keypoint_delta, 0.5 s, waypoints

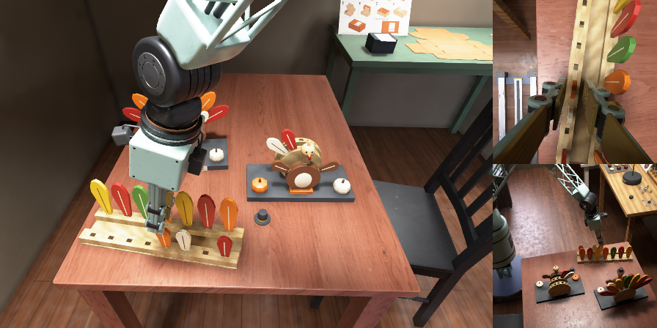R -171 486 389, -25 97 4, 16 0 99, 27. Base. Camera 616, 1 65 76, 100 -2 0

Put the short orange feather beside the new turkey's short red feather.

R500536500499499499499500499 B500500500
